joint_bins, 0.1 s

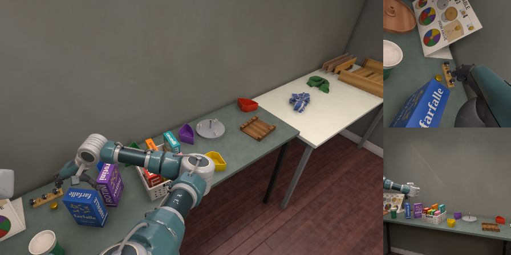R joints 67 38 -74 105 75 -58 -6, 507 22 222, 1 1 -100, 36 93 1, 96, tips 15 -24 116, 21 118 117, 4 119 118, -13 120 114, -28 115 94. Torso joints 784. Base. Camera -78 -241 921, 74 -20 -65, -26 -96 -1

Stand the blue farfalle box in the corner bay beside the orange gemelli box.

128 127 128 129 126 127 131 255 128 128 128 128 128 128 128 128 128 128 128 128 128 128 128 128 128 128 128
